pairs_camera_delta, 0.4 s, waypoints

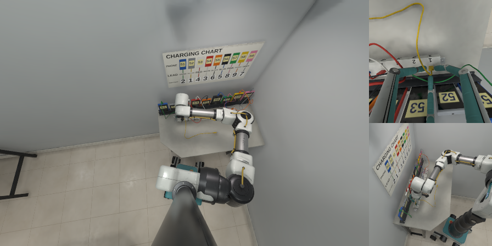R -25 -60 1098, -3 25 97, -90 -44 8, 24, tips 0 -19 199, 16 9 199, -16 9 199. Base. Camera 1078, 0 -36 -93

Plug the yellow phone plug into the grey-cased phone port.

position x=+1 y=-11 z=-61 thumb thumb_x=+0 thumb_y=+0 thumb_z=+0 index index_x=+0 index_y=+0 index_z=+0 middle middle_x=-1 middle_y=+0 middle_z=+0 | base forward=+0 left=+0 turn_left=+0.0
